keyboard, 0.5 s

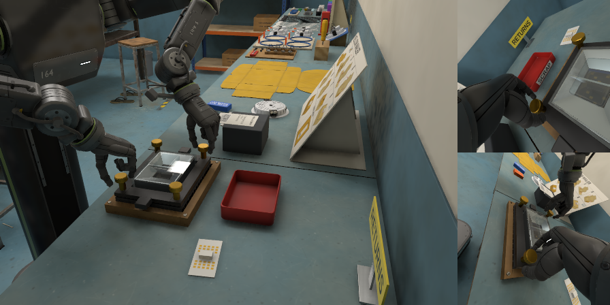R -227 397 634, -1 100 -1, 76 2 65, 21, tips 12 16 104, 13 64 105, 6 37 58, -9 34 51, -18 34 46. L -65 396 769, 0 100 1, -79 -1 61, 21, tips 13 -16 104, 13 -62 106, 6 -36 59, -8 -34 52, -18 -33 47. Base. Camera 473, 0 47 88, 100 1 0

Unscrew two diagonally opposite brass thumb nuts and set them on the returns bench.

R> e35 x1 middle 0 0 2 ring 0 0 1 little 1 -1 3 L> w1 e35 middle -1 0 1 ring 0 1 3 little 1 1 3
